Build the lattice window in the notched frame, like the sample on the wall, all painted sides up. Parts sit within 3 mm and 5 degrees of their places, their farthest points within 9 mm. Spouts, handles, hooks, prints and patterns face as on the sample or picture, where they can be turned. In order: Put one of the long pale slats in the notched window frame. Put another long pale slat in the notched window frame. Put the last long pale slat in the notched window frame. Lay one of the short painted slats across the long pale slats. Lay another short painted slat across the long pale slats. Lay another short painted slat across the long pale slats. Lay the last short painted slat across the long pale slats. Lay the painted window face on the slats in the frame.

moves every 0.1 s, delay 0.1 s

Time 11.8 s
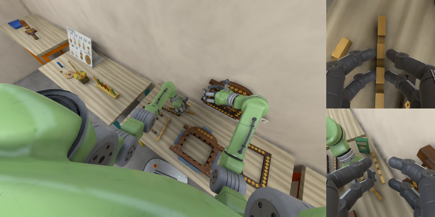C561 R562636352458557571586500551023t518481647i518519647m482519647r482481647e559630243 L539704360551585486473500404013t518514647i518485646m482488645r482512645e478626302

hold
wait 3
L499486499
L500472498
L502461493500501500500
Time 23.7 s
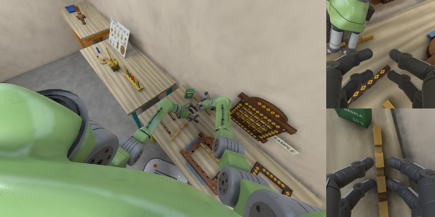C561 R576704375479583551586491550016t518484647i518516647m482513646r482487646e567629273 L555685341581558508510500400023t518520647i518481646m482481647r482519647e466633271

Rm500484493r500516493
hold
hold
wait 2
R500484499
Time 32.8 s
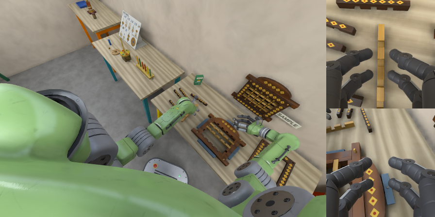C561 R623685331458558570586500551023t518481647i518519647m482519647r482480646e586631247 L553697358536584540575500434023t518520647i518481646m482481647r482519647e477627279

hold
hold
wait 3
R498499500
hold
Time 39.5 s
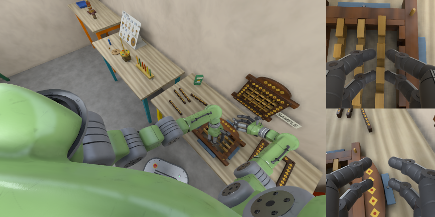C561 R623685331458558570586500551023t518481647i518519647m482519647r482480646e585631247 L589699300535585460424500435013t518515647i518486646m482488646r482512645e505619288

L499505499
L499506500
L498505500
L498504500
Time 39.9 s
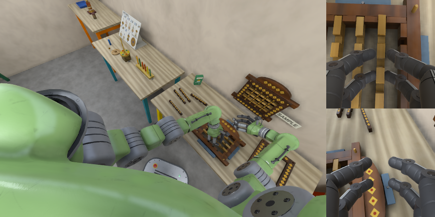C561 R623685331458558570586500551023t518481647i518519647m482519647r482480646e585631247 L589702300535585460424500435013t518515647i518486646m482488646r482512645e506619288

hold
hold
hold
Lm500508497r500492497
Lm500501500r500499500
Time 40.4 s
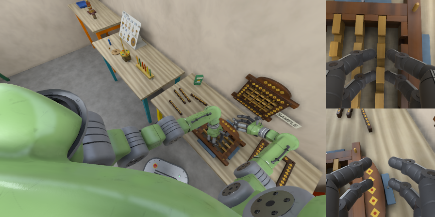C561 R623685331458558570586500551023t518481647i518519647m482519647r482480646e585631247 L590702300535585460424500435013t518515647i518486646m482488646r482512645e506619288

Lt500501500i500499500m500499500r500501500
L498497498t500502500i500498500m500498500r500502500
L498486498t500503500i500497500m500498500r500502500
L497473500499500499500t500504500i500496500m500498500r500503500
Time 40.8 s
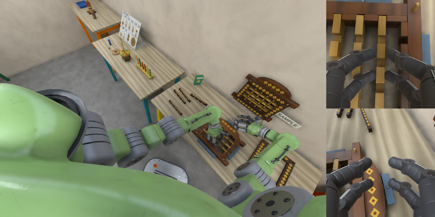C561 R623685331458558570586500551023t518481647i518519647m482519647r482480646e585631247 L589702300535585460424500435015t518516647i518485646m482486646r482513646e506619288

L489464505498498498500m500497500r500503500
L478463512497495496500m500496500r500503500
L464472519495492494500r500503501
L455484525493490492500
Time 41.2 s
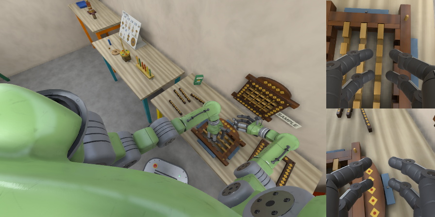C561 R623685331458558570586500551023t518481647i518519647m482519647r482480646e585631247 L585689302539583460426501432023t518519647i518481646m482483646r482517646e498619286

L450494528493489492500e457515495
L450498529493488491500r500501500e461515494
L450501528493488491500r500501500
L450501528492488491500
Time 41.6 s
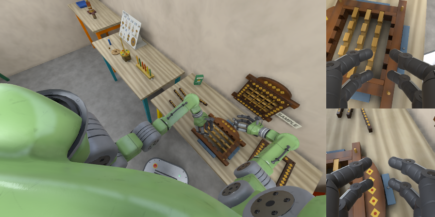C561 R623685331458558570586500551023t518481647i518519647m482519647r482480646e586631247 L565685314556573460440503420023t518520647i518481646m482481646r482519647e478625282

L450501528493489492500
L452500527493489492500
L458501523494490493500
L466501518495492494500
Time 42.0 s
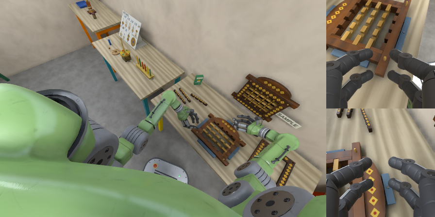C561 R623685331458558570586500551023t518481647i518519647m482519647r482480646e586631247 L548685324569563463452502412023t518520647i518481646m482481646r482519647e470627281

L480500511
L492500504499498499500
hold
L500500499500500500500
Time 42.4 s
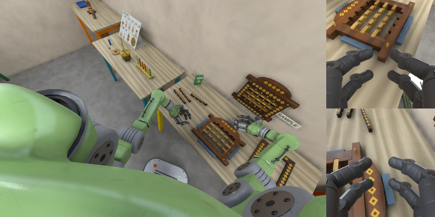C561 R623685331458558570586500551023t518481647i518519647m482519647r482480646e586631247 L539685329575557466459500409023t518520647i518481646m482481646r482519647e467628281

hold
B502506500
B507515500
B512527499
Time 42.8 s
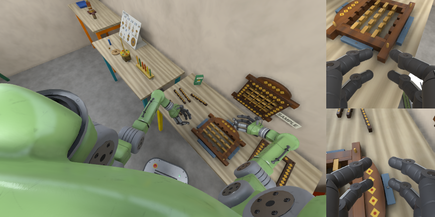C561 R623685331458558570586500551023t518481647i518519647m482519647r482480646e585631248 L539685329575557466459500409023t518520647i518481646m482481646r482519647e466628281

B517537499
B521547499
B525555500
B527560499
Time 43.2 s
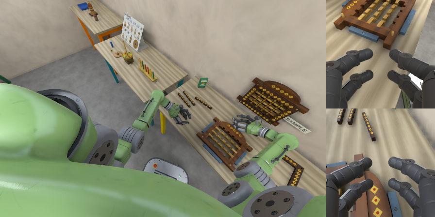C561 R622685332458558570586500551023t518481647i518519647m482519647r482480646e582631250 L539685330575557466459500409023t518520647i518481646m482481646r482519647e463628284

B528563499
B529564499
B528562499
B527559499
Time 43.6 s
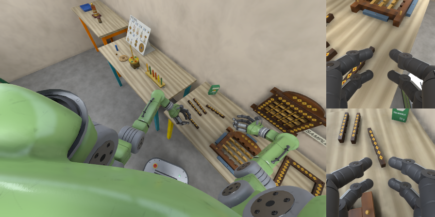C561 R623685331458558570586500551023t518481647i518519647m482519647r482480646e586631247 L539685329575557466459500409023t518520647i518481646m482481646r482519647e467628281

B524554499
B521547500
L500499498 B517538500
B513528500
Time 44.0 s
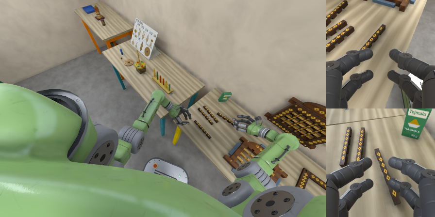C561 R624685330458558570586500551023t518481647i518519647m482519647r482480646e586631246 L540685329575557466459500409023t518520647i518481646m482481646r482519647e468628280

B507516499
hold
hold
hold
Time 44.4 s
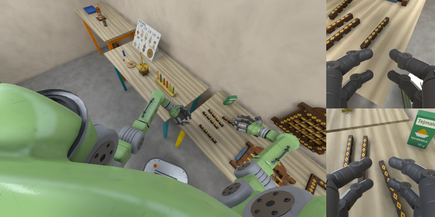C561 R624685330458558570586500551023t518481647i518519647m482519647r482480646e587631246 L540685328575557466459500409023t518520647i518481646m482481646r482519647e468628279

hold
hold
hold
hold
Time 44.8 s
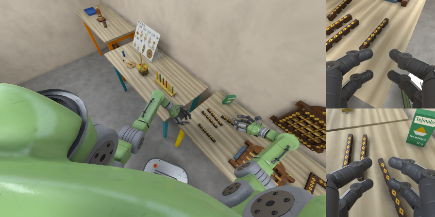C561 R623685331458558570586500551023t518481647i518519647m482519647r482480646e585631248 L539685329575557466459500409023t518520647i518481646m482481646r482519647e466628281

hold
hold
R491500495496499497500
R481501493491499494500
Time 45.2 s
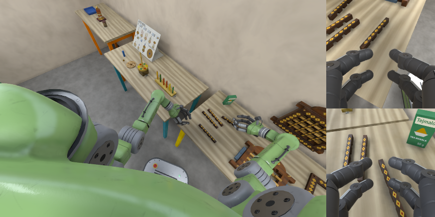C561 R623685331458558570586500551023t518481647i518519647m482519647r482480646e584631247 L539685329575557466459500409023t518520647i518481646m482481646r482519647e467628281

R471501490486499492500
R466501489484498490500
R465502488483498489500
R465503487483498489500
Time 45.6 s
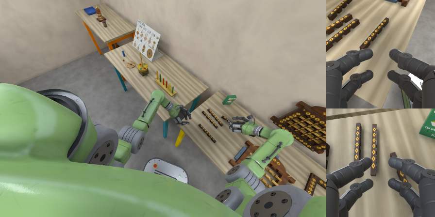C561 R614686327464573558585499553023t518481647i518519647m482519647r482480646e575633244 L539685329575557466459500409023t518520647i518481646m482481646r482519647e467628281

R465503487483498489500
R466503487483498490500
R466503487482498490500
R465503488482498490500
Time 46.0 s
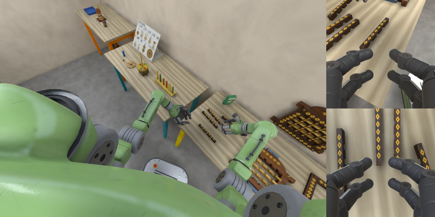C561 R601688321477590538584498555023t518481647i518519647m482519647r482480646e564633240 L540685329575557466459500409023t518520647i518481646m482481646r482519647e467628281

R464504488482498490500
R466504488483498490500
R471503489486498491500
R476502491488498492500
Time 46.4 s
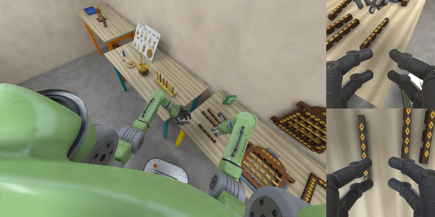C561 R586690314493599512582499557023t518481647i518519647m482519647r482480646e557632237 L540685329575557466459500409023t518520647i518481646m482481646r482519647e467628281

R486501494493499496500
R494500498
hold
hold
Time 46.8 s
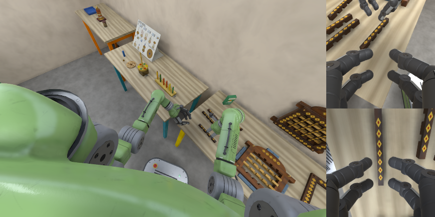C561 R581691312498600503581500558023t518481647i518519647m482519647r482480646e556631238 L540685329575557466459500409023t518520647i518481646m482481646r482519647e467628281

hold
R500499499500500500500
R498504501
R496513504
R494520507
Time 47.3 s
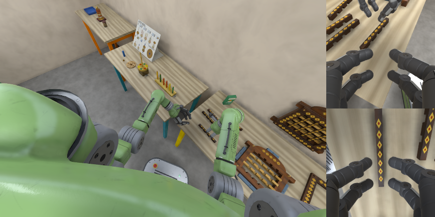C561 R581692313498600503581500558023t518481647i518519647m482519647r482480646e556631238 L540685329575557466459500409023t518520647i518481646m482481646r482519647e467628281

R494522507500499500500
R495515506500499500500
R497507502
hold
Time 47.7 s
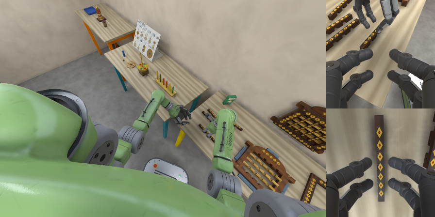C561 R579700315498600502581500559023t518481647i518519647m482519647r482480646e557633240 L540685329575557466459500409023t518520647i518481646m482481646r482519647e467628281

hold
hold
hold
hold
R501500500
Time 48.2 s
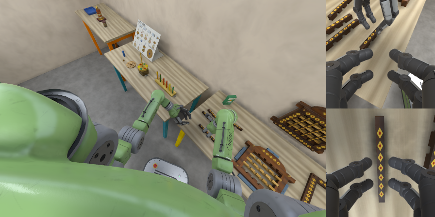C561 R579700315498600503581500559023t518481647i518519647m482519647r482480646e557633240 L540685329575557466459500409023t518520647i518481646m482481646r482519647e467628281

hold
hold
hold
R499506498
R499513498
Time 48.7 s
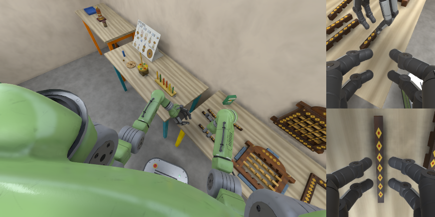C561 R579700316498600503581500559023t518481647i518519647m482519647r482480646e557633240 L540685329575557466459500409023t518520647i518481646m482481646r482519647e467628281

R499516499
R499514500
R499508499
hold
